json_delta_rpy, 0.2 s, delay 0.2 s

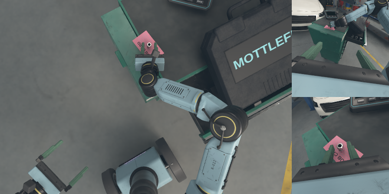R 624 -395 1032, 74 -43 -52, -50 -86 0, 40. L 388 41 1192, 24 -90 -35, -97 -23 -7, 110. Camera 384 -237 1951, 7 -4 -100, -51 -86 0

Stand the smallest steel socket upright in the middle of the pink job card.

{"right": {"position": {"x": -3.5, "y": 2.1, "z": 5.0}, "grip": 0.41}}
